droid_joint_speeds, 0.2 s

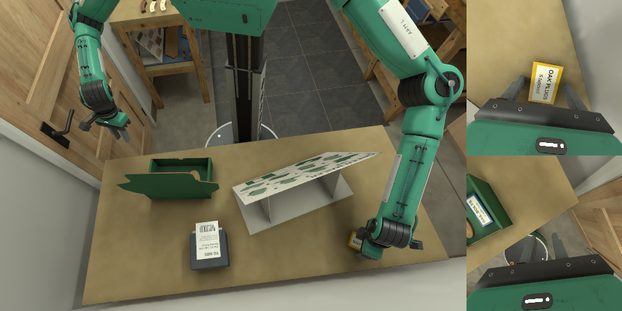R joints 3 53 -28 118 40 -82 39, 438 -342 137, 17 0 -98, 0 -100 0, 32. L joints 39 54 -66 58 69 -59 84, 556 593 14, 1 9 -100, 98 -18 -1, 81. Torso joints 925. Base. Camera 760 250 876, -43 -18 -89, -28 96 -6

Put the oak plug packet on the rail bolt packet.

[0.00, 0.00, 0.00, 0.00, 0.00, 0.00, 0.00, 0.71, -0.01, 0.00, 0.01, -0.01, 0.01, 0.04, -0.02, 0.62, 0.000, 0.000, 0.000, 0.00]
